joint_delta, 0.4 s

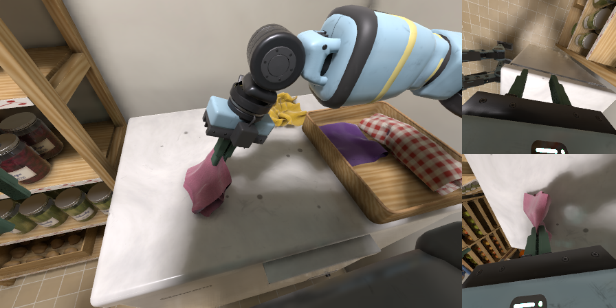R joints 132 39 -90 114 105 -69 75, 459 -62 99, 1 41 -91, -1 -91 -41, 2. L joints 143 59 -93 122 -73 97 -26, 419 262 132, 0 1 -100, 100 0 0, 44. Torso joints 342. Base. Camera 212 -21 391, 65 -18 -74, -26 -96 0

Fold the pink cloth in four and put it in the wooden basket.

R461578509528500528441498 B500500500
